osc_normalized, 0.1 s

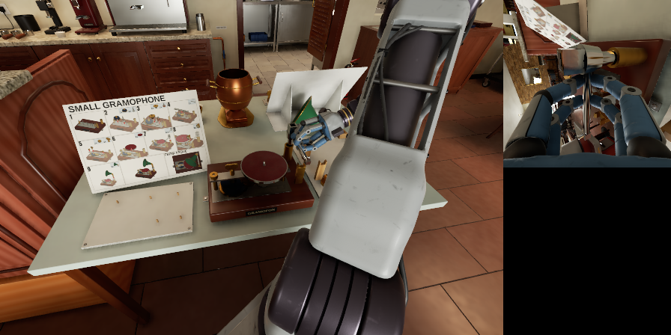R 643 -360 153, 47 75 -46, -20 -42 -89, 6, tips 19 -10 145, 18 12 145, -18 10 145, -18 -12 146. Base. Head -41 42. Camera 298 136 569, 56 -48 -67, -65 -76 0

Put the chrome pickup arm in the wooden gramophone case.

[0.000, 0.000, -0.007, 0.000, 0.000, 0.000, 1.00, 0.000, 0.000, 0.000, 0.000, 0.000, 0.000, 0.000, 0.000, 0.000, 0.000, 0.000, 0.000, 0.000, 0.000, 0.000, 0.000, 0.000]
